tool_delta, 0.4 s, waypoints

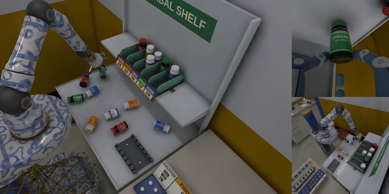R -235 886 1023, 25 82 52, -61 -28 74, 55, tips 0 -31 146, 31 17 148, -35 20 147. Base. Camera 1728, 4 76 65, 100 -5 0

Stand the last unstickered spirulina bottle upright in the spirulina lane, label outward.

R518490476485531453485t500504499i495494499m500500500 B500500500
